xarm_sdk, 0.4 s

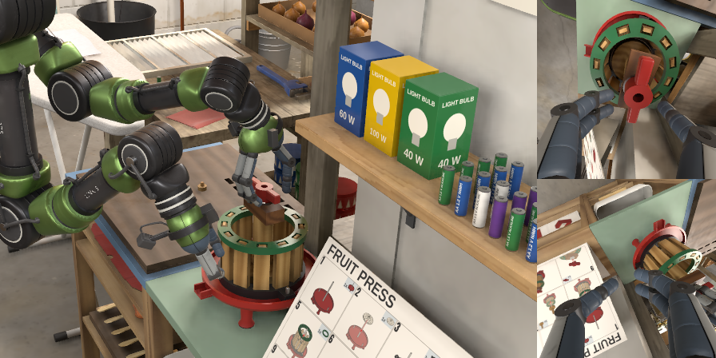R 330 -478 1031, 48 22 -85, 13 94 31, 22, tips 0 -20 145, 12 19 147, -12 19 146. L 499 -319 1046, 3 -13 -99, 98 21 0, 60, tips 0 52 146, 12 -25 147, -12 -25 146. Base. Camera -115 -1528 1773, 41 79 -46, 90 -44 3
right.set_servo_cartesian([330.1, -478.2, 1031.4, 159.9, 24.8, 163.5])
right.set_gripper_position(146)
right.move_thumb(0.0, -19.9, 144.9)
right.move_index(11.5, 18.8, 146.7)
right.move_middle(-11.5, 18.9, 146.4)
left.set_servo_cartesian([498.9, -318.7, 1045.5, 179.9, 7.9, 101.9])
left.set_gripper_position(406)
left.move_thumb(0.0, 52.3, 145.7)
left.move_index(11.5, -25.4, 146.8)
left.move_middle(-11.5, -24.6, 146.4)
base.move(0.0, 0.0, 0.0)

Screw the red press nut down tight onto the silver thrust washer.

right.set_servo_cartesian([329.6, -478.5, 1031.5, 159.9, 24.8, 163.5])
right.set_gripper_position(145)
right.move_thumb(0.0, -20.0, 144.9)
right.move_index(11.5, 18.4, 146.6)
right.move_middle(-11.5, 18.5, 146.3)
left.set_servo_cartesian([506.6, -298.9, 1046.0, 180.0, 7.8, 100.7])
left.set_gripper_position(304)
left.move_thumb(0.0, 40.8, 145.8)
left.move_index(11.5, -17.9, 146.6)
left.move_middle(-11.5, -18.5, 146.3)
